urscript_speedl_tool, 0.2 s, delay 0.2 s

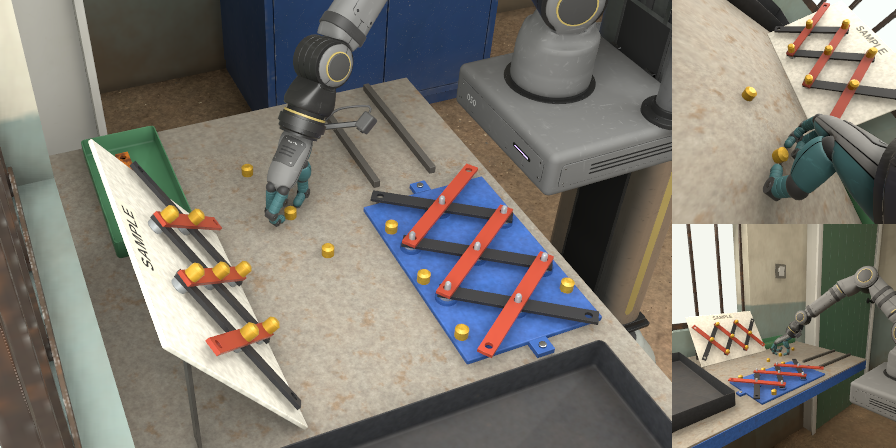R -52 829 956, 0 100 0, -53 0 -85, 17, tips 14 19 91, 14 60 91, 5 37 63. Base. Camera 830, 1 66 75, 100 -2 0

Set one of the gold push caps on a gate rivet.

speedl(in_tool([0.011, -0.004, -0.008, 0.00, 0.00, 0.00]), a=5)
rq_move(222)
set_thumb([-0.002, 0.025, 0.000])
set_index([0.000, -0.026, 0.000])
set_middle([0.000, 0.000, 0.000])
set_base([0.000, 0.000, 0.00])
